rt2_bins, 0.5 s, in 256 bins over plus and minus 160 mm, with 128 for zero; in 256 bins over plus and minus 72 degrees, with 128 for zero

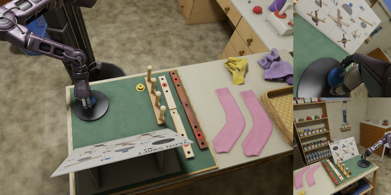R 236 -520 918, -1 0 -100, 27 -96 0, 61, tips 13 0 105, 20 74 106, 5 74 105, -9 35 49, -18 34 44. Base. Camera 548 -900 1678, -6 51 -86, 98 19 4

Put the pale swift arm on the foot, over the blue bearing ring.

0 128 128 175 128 128 130 57 128 131 128 128 127 128 128 127 128 128 127 131 129 127 130 128 128 128
